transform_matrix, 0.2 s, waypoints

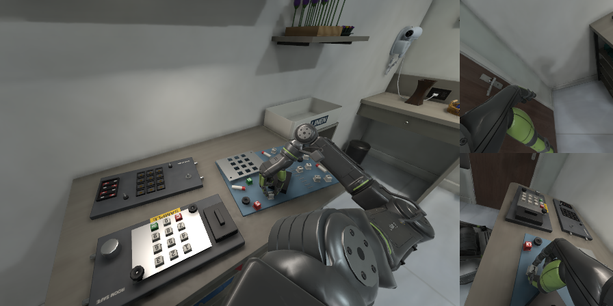R 186 -474 31, -14 16 -98, 75 66 0, 5, tips 15 32 124, 16 60 125, 6 44 71, -10 40 63, -21 39 57. L 383 444 227, 0 0 -100, -100 0 0, 96, tips 15 12 123, 21 -106 124, 4 -106 125, -13 -107 122, -28 -104 102. Base. Head -54 35. Camera 70 -72 476, 48 -66 -58, -81 -58 0
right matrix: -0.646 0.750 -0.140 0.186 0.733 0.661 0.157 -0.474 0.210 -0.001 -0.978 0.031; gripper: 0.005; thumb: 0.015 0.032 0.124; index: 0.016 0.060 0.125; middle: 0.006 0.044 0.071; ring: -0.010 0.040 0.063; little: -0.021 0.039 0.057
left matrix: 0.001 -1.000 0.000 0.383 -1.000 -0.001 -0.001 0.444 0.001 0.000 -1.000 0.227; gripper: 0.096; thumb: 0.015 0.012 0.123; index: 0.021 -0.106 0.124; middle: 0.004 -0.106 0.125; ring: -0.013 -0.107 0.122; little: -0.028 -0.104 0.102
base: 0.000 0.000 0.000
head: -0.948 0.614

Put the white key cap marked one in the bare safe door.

right matrix: -0.647 0.750 -0.140 0.187 0.733 0.661 0.157 -0.474 0.210 -0.001 -0.978 0.040; gripper: 0.000; thumb: 0.016 0.043 0.121; index: 0.017 0.050 0.122; middle: 0.006 0.044 0.069; ring: -0.010 0.040 0.061; little: -0.020 0.040 0.055
left matrix: 0.000 -1.000 -0.001 0.383 -1.000 0.000 -0.001 0.444 0.001 0.001 -1.000 0.227
